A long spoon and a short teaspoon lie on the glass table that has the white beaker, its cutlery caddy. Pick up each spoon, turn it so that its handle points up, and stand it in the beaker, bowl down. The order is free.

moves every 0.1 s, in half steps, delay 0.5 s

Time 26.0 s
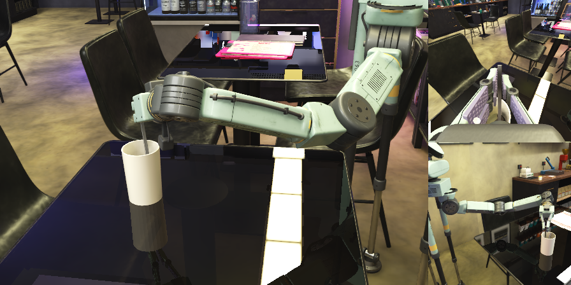C525 R459589489459539582590505543007e563591474

R500500500
hold
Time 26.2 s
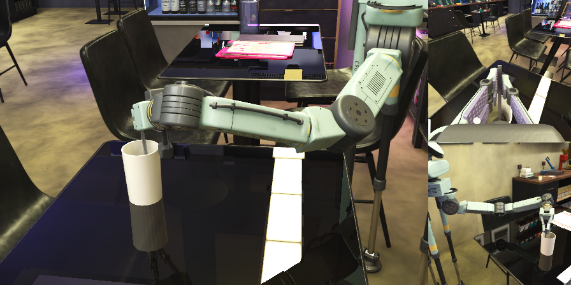C525 R459592488459539582590505543007e563592474

hold
hold
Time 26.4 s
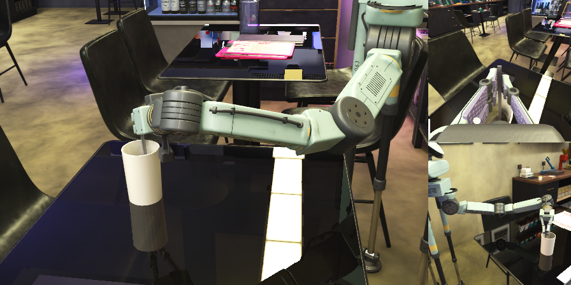C525 R459594488458539582590505543009e563593474

R507492485500500500513
R515482470498500498537
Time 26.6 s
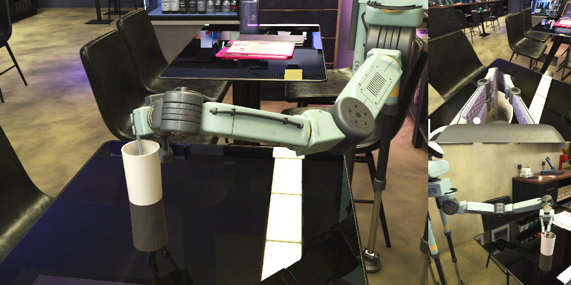C525 R459594488459539582590505543014e563594474

R519474461489500494500
R519470463479500490500
R519466465474500487500
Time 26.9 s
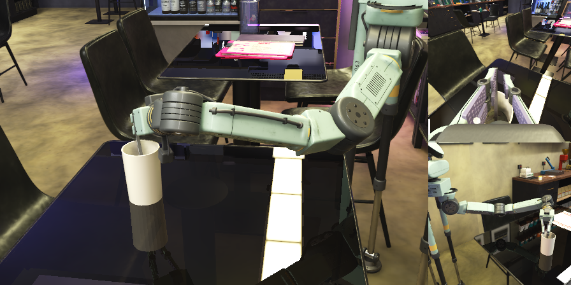C525 R459594488459539582590505543014e563594474

R518466467472500485500
R515468472472500485500
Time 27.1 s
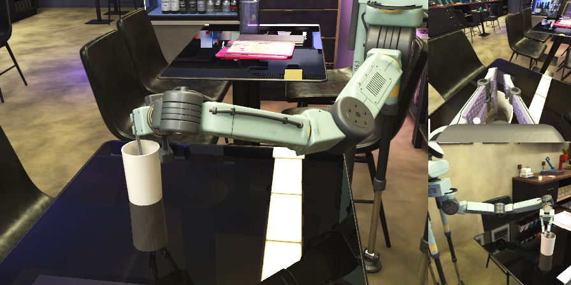C525 R459594487459539582590505543015e563593474

R513468474474500487500e494436499
R510472477483500493500e496450501
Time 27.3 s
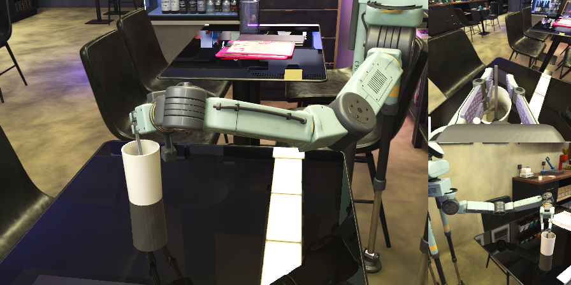C525 R461591483459543581590505543030e563590473

R510476479491500496500e498464502
R506486489
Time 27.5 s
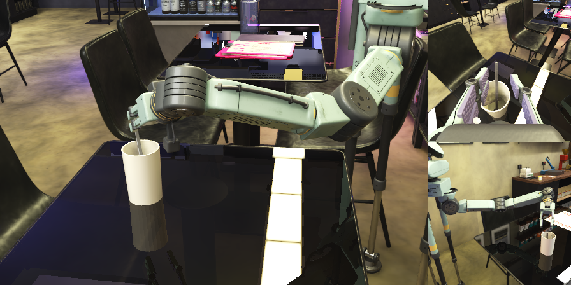C525 R463587479461552576590505543047e563583472

hold
hold
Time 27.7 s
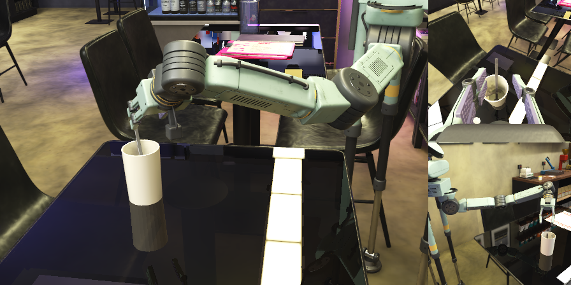C525 R465584476464561571591504542051e562576472

hold
hold
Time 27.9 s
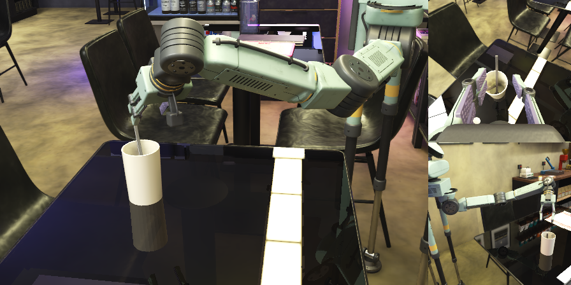C525 R466581474466566567591504542051e562571472

hold
hold
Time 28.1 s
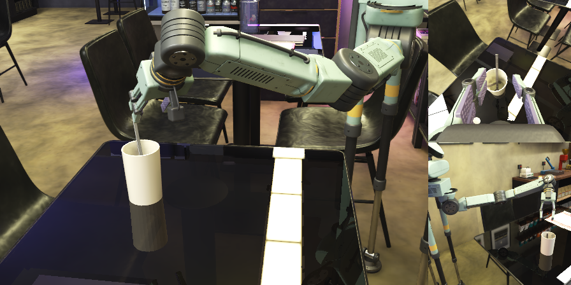C525 R467579472467568565591504542051e562568472

hold
hold
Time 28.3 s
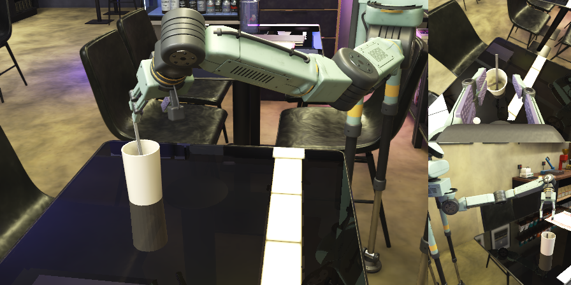C525 R467579472467568565591504542051e562568472

hold
hold
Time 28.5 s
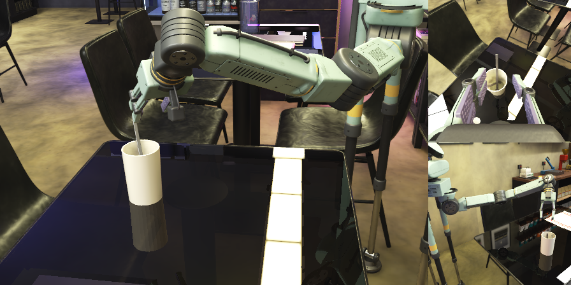C525 R467579472467568565591504542051e562568472

hold
hold
